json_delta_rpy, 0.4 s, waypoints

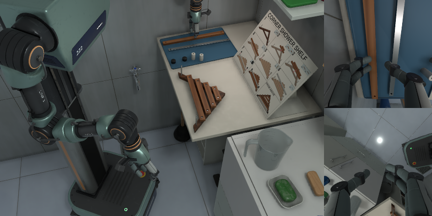R 397 -252 165, 24 -5 -97, -92 32 -25, 36, tips 0 -27 145, 12 26 147, -12 26 147. L 296 686 59, -2 3 -100, 48 -88 -4, 29, tips 0 24 146, 12 -22 147, -12 -22 147. Base. Camera 663 -711 1098, -26 60 -75, 94 34 -5

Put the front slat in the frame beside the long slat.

{"right": {"position": {"x": 0.2, "y": -0.3, "z": -0.2}, "grip": 0.29, "thumb": {"thumb_x": 0.0, "thumb_y": -0.3, "thumb_z": 0.1}, "index": {"index_x": 0.0, "index_y": -0.2, "index_z": -0.4}, "middle": {"middle_x": 0.0, "middle_y": -0.2, "middle_z": -0.4}}, "left": {"position": {"x": -8.8, "y": 17.3, "z": -12.1}, "rotation": {"roll": 0.0, "pitch": 0.0, "yaw": 4.5}, "grip": 0.24, "thumb": {"thumb_x": 0.0, "thumb_y": 0.7, "thumb_z": 0.1}, "index": {"index_x": 0.0, "index_y": -0.5, "index_z": 0.0}, "middle": {"middle_x": 0.0, "middle_y": -0.7, "middle_z": 0.2}}}
